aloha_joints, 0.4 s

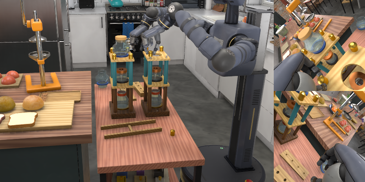R joints 110 48 -91 110 -99 71 -134, 539 -140 263, 0 0 -100, 94 34 0, 16, tips 15 25 124, 16 69 125, 6 43 74, -10 40 66, -22 39 60. L joints 93 49 -57 104 78 -92 33, 543 202 331, 2 -1 -100, -95 33 -2, 7, tips 15 -30 124, 15 -61 126, 6 -45 63, -10 -42 56, -22 -42 51. Torso joints 589. Base. Camera 865 1621 699, -17 -92 -36, -98 18 0
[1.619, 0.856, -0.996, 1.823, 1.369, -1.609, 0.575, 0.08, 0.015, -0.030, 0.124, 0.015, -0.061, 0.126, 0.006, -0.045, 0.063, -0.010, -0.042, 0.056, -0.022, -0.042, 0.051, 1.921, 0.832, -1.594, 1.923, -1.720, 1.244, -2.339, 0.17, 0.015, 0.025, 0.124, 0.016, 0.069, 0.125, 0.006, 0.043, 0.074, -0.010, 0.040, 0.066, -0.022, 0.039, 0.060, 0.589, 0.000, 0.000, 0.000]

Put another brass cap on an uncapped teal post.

[1.596, 0.866, -1.000, 1.839, 1.357, -1.591, 0.578, 0.00, 0.016, -0.042, 0.121, 0.017, -0.049, 0.122, 0.006, -0.045, 0.063, -0.011, -0.042, 0.056, -0.022, -0.042, 0.051, 1.921, 0.831, -1.594, 1.921, -1.720, 1.244, -2.340, 0.17, 0.015, 0.025, 0.124, 0.016, 0.068, 0.125, 0.006, 0.043, 0.074, -0.010, 0.041, 0.065, -0.021, 0.039, 0.060, 0.589, 0.000, 0.000, 0.000]
